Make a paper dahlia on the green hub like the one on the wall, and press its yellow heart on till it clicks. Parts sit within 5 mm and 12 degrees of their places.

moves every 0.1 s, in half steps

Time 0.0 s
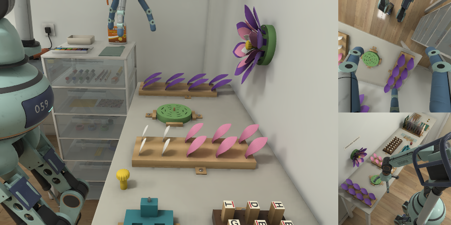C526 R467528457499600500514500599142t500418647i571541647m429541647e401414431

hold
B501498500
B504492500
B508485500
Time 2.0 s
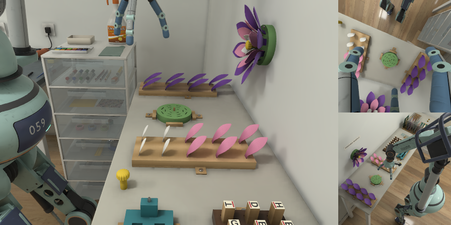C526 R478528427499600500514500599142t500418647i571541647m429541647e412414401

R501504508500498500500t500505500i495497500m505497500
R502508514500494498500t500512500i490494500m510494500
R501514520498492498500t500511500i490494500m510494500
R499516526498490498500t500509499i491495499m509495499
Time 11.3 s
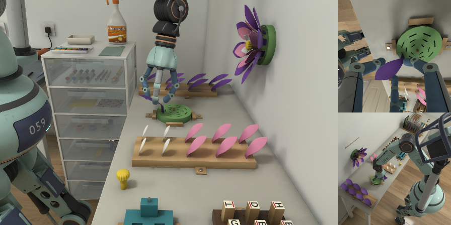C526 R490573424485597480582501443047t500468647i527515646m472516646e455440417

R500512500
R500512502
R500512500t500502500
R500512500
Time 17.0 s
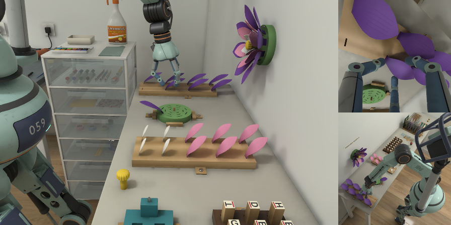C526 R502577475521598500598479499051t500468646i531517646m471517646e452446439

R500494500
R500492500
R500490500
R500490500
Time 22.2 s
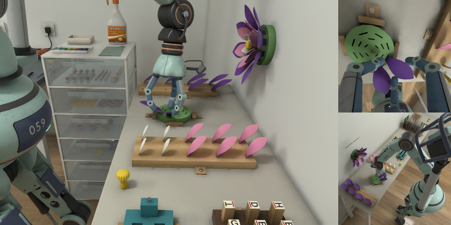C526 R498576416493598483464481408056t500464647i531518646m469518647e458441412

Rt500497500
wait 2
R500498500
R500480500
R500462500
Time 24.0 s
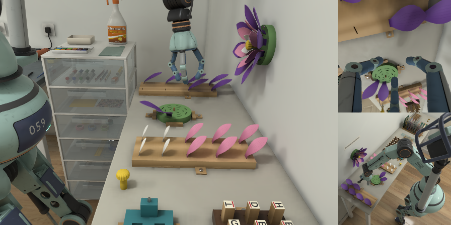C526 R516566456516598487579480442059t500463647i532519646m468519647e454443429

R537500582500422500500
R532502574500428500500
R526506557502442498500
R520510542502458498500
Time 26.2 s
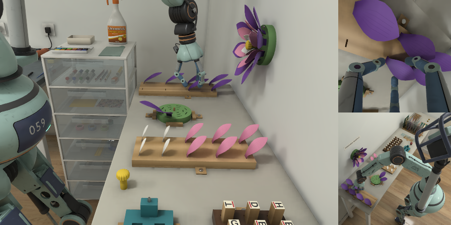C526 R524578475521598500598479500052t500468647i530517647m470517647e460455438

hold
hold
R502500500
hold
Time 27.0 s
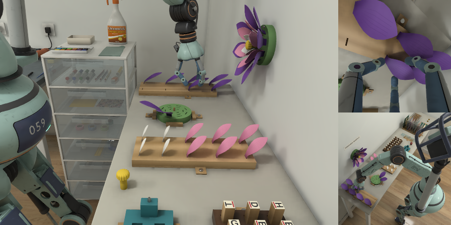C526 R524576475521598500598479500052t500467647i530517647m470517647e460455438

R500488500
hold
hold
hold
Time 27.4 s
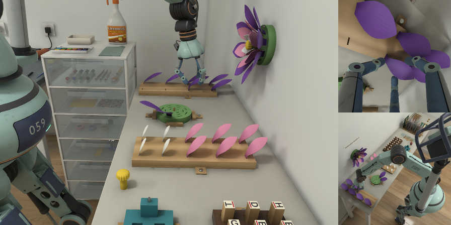C526 R524575475521598500598479500052t500467647i530517647m470517647e460454437

R500480500
R500460498
R497456490500504500500
R493464477500512500500
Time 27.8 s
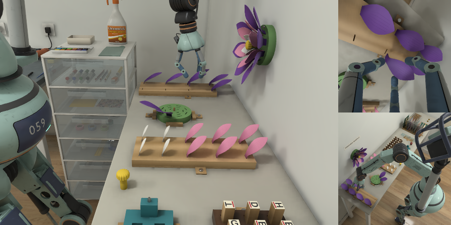C526 R524568473521598500598479497052t500467647i530517647m470517647e457450435

R488478453500528500500
R483486430500540500500
R480492410498550500500
R476498396498560500500
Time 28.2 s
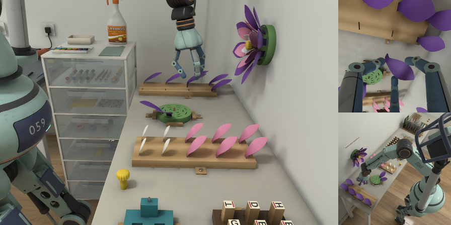C526 R520565456520598493592479466052t500467647i530517647m470517647e454443429

R473500391500564500500
R473500391500564500500
R475500390498564500500
R476502392498562500500
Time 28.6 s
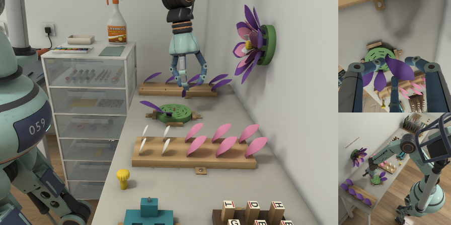C526 R514565432514598484565479427052t500467647i530517647m470517647e453438419

R477504404498554500500
R481506420498546500500
R487510447498532500500
R492518467498520502500
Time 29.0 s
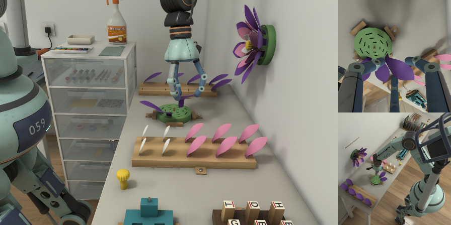C526 R510567416509598480540478411052t500467647i530517647m470517647e453437413

R498528484
R501530496500502500500
R500520502
hold
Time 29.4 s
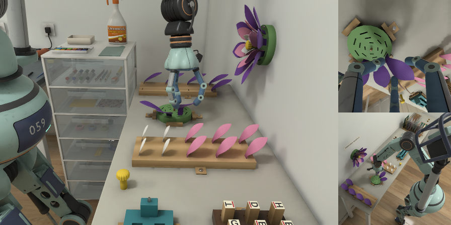C526 R510572415508598480538478410052t500467647i530517647m470517647e456440413

hold
hold
hold
R498502500502500500500
R498502498504498499500
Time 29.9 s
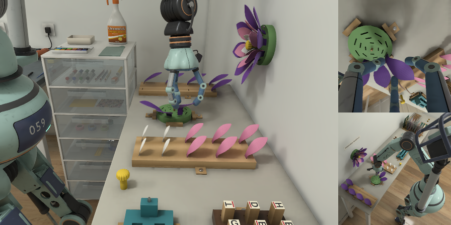C526 R510572415508598481538479410052t500467647i530517647m470517647e456440412

R498504498
R498508500
R500510502
R500512500
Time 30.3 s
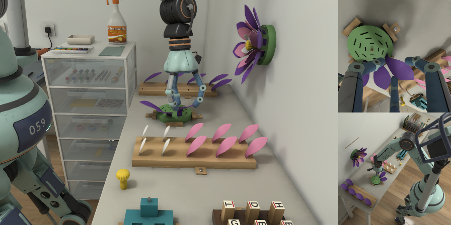C526 R509574415508598482538480410052t500467647i530517647m470517647e457440412

R500512500
R500514500
R500512500
R500510500
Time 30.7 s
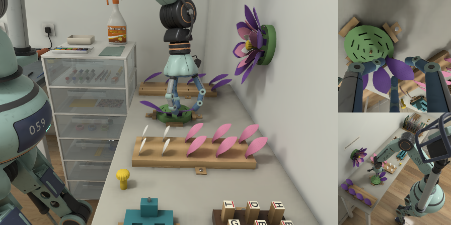C526 R509576415508598482539480410052t500467647i530517647m470517647e458442413

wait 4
Rt500499500
Rt500498500i500501500m499501500
Rt500496500i502502500m498502500
Rt500496500m497502500
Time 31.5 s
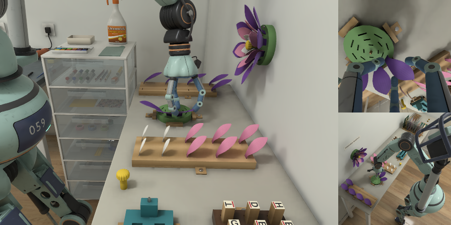C526 R509577415508598482539480410056t500464647i531518647m469518647e459442413

hold
hold
hold
hold
R500490500
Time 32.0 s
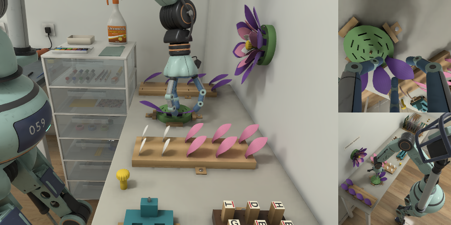C526 R509576415508598482539480410059t500462647i532519647m467519647e459442413

R500470500
R501456504500498500500
R506460511500494500500
R518470528500484502500
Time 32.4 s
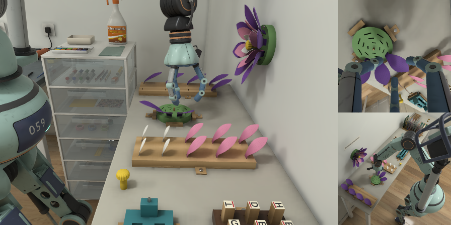C526 R510568417509598482542480411059t500462647i532519647m467519647e454438412

R535482552500470502500
R546492575500460500500
R555496592500450498500
R560498599500444498500
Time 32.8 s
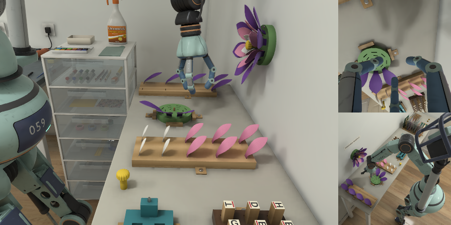C526 R521566435514598486569480430059t500462647i532519647m467519647e456441418

R562500599500444500500
R562500599500444500500
R564500600500442498500
R561500597502444498500
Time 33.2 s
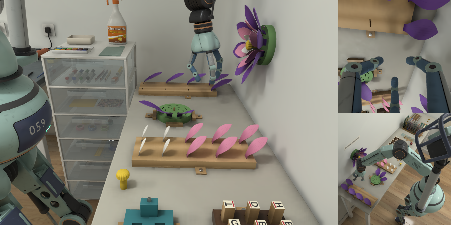C526 R535566457519598492592480466059t500462647i532519647m467519647e461451428

R559502593502446500500
R553504582500452498500
R541508565500462498500
R526514541502476498500
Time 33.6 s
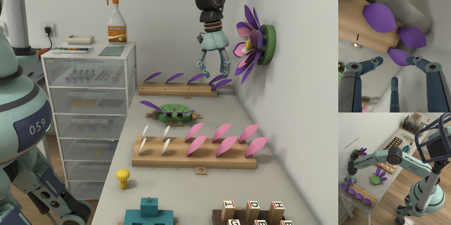C526 R545568473520598498598480497059t500462647i532519647m467519647e466463435

R513524519502488500500
R504524503
R502514500
R500504500
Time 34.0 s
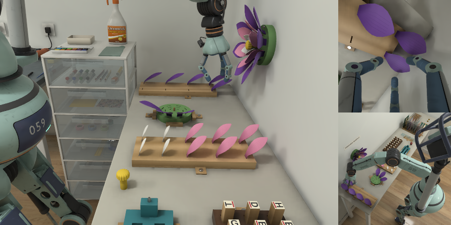C526 R546572475520598500598480499059t500462647i532519647m467519647e468467437

hold
hold
hold
R498512500500500498500
R494522499
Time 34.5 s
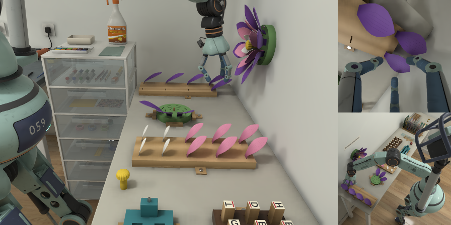C526 R546573475521598500598479499059t500462647i532519647m467519647e468467437

R496524501
R498520500
R500516500
R500512500t500505500i495497500m505497500
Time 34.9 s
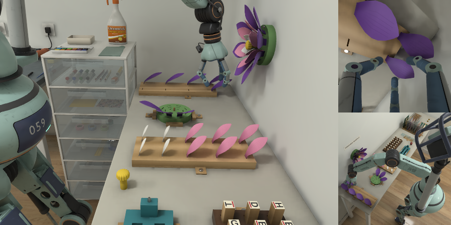C526 R545577475521598500598479499059t500462647i532519647m467519647e469469437

R500506500
R500504500t500505500
Rt500500499i498499499m502499499
Rt500499500
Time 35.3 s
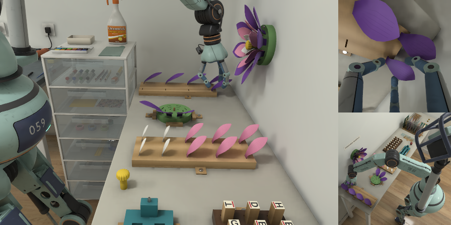C526 R545578475521598500598479499052t500467646i530517647m470517647e469470438

R502500500t500499500
hold
hold
R502498500
hold
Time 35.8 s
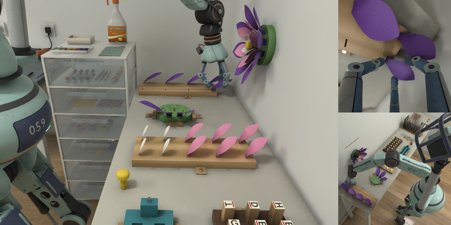C526 R546578475521598500598479499052t500467646i530516646m470517646e469470438

R500496500i499500500
R500492500
R500490500
R500490500
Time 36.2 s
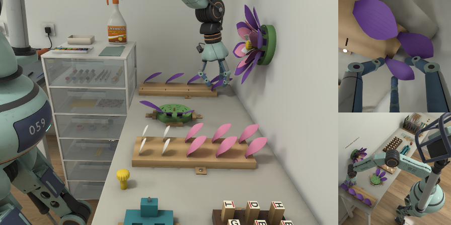C526 R546577475521598500598479499052t500467646i530517646m470517646e469469437

R500490500
hold
hold
hold
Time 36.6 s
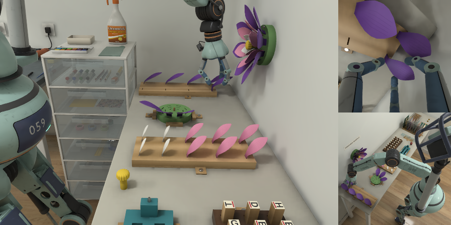C526 R546575475521598500598479499052t500467646i530517646m470517646e469468437

hold
R500480500
R498462500
R495458495
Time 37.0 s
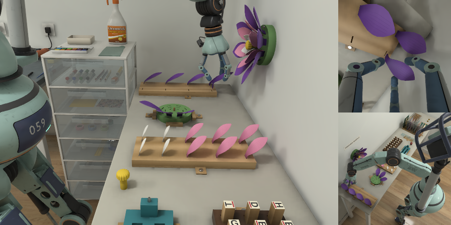C526 R546570475521598500598479499052t500467646i530517646m470517646e468466437

R492466483500504500500
R481474460500508500500
R466484440500512500500
R455492421500518500500
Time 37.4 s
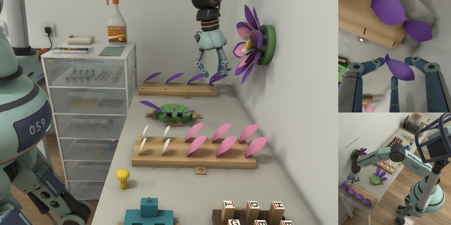C526 R540565465522598498597478492052t500467646i530517646m470517646e464457432

R449498408498520500500
R447500404498520502500
R447500406500520502500
R447500404500522500500
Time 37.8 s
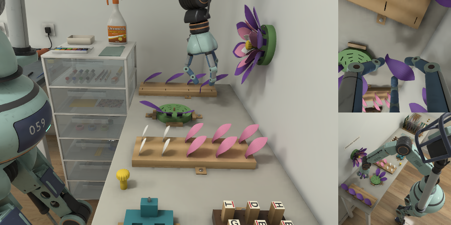C526 R529565443521598495595478477052t500467646i530517646m470517646e459445422

R449500406498522500500
R454502415498518502500
R460506427500516502500
R471514451500512500500
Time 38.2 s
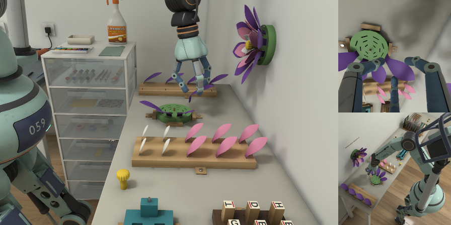C526 R519566426520598493591479464052t500467646i530517646m470517646e454438413

R484520474498506500500
R494526489
R500530498
R500520500
